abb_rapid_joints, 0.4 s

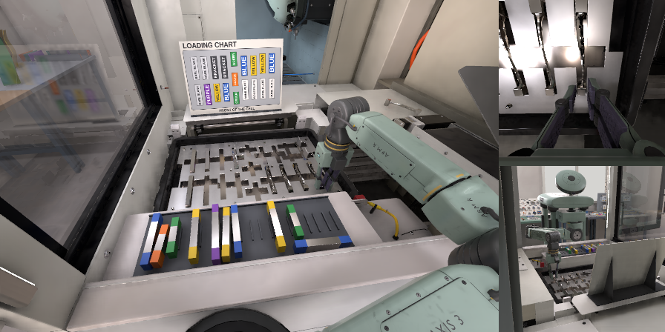R joints 85 98 -83 97 -81 96 14, 649 -305 78, 1 0 -100, -2 -100 0, 20. Torso joints 616. Base. Head -8 41. Camera 239 -11 542, 75 -10 -66, -14 -99 0
MoveAbsJ [85.0,98.3,-82.6,96.8,-81.0,96.0,13.9], vmax, fine, tool0;
g_MoveTo 19.6;
Set_torso [616.2];
Set_base [0.0,0.0,0.0];
Set_head [-7.8,41.1];

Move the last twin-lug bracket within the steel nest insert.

MoveAbsJ [84.9,98.8,-82.2,96.6,-80.5,96.4,13.9], vmax, fine, tool0;
g_MoveTo 24.4;
Set_base [0.0,-0.1,0.0];
